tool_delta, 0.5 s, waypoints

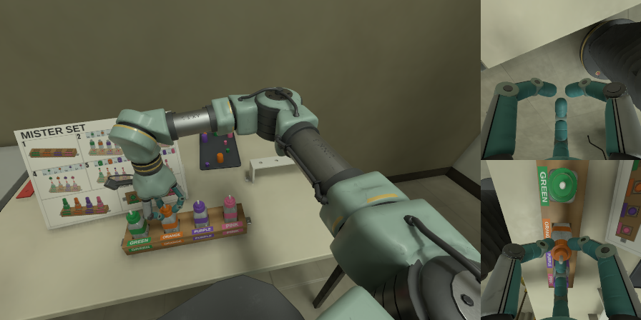R -197 455 341, 0 100 0, 31 0 95, 25, tips 0 -19 146, 17 10 146, -20 11 146. L -438 369 84, 0 100 0, 94 0 35, 15, tips 0 16 132, 14 -8 132, -14 -8 132. Base. Camera 575, 0 64 77, 100 0 0

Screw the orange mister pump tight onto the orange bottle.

R500503502499501651485t500508496i488495495m511492495 L500500501500500500501t500500500i500500500m500500500 B500500500
